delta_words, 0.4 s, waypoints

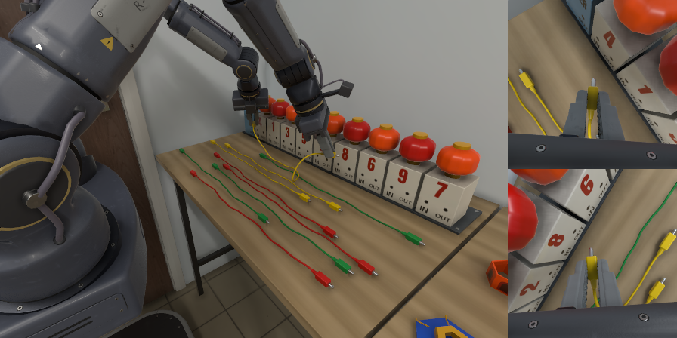R 175 273 608, 42 90 8, -31 22 -93, 11. L -13 274 885, 5 88 47, 100 -2 -7, 11. Base. Camera 379, -2 46 89, 100 5 0

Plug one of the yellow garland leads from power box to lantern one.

R left 94 away 137 tipaway 4 ccw 23 tipright 1 close 11 L left 33 away 46 tipaway 1 cw 22 tipleft 4 close 11 B500500500
